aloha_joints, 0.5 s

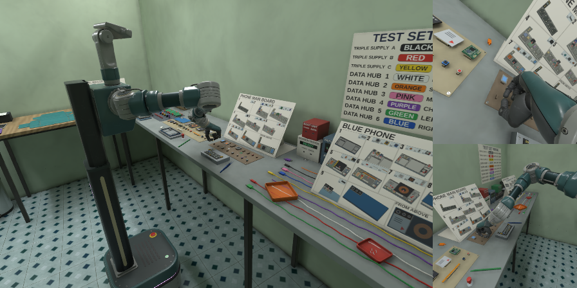R joints 99 41 -124 117 -143 60 -78, 529 -92 31, 4 3 -100, 100 -3 4, 0, tips 17 37 106, 19 55 108, 6 44 70, -10 41 62, -21 40 57. Torso joints 695. Base. Camera -192 -1189 565, 51 76 -39, 82 -58 -5
[1.723, 0.718, -2.166, 2.049, -2.501, 1.044, -1.367, 0.00, 0.017, 0.037, 0.106, 0.019, 0.055, 0.108, 0.006, 0.044, 0.070, -0.010, 0.041, 0.062, -0.021, 0.040, 0.057, 0.695, 0.000, 0.000, 0.000]

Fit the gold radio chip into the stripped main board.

[1.689, 1.092, -2.164, 2.316, -2.632, 1.112, -1.468, 0.00, 0.017, 0.040, 0.105, 0.019, 0.053, 0.107, 0.006, 0.044, 0.070, -0.010, 0.041, 0.062, -0.021, 0.040, 0.057, 0.692, 0.000, 0.000, 0.000]
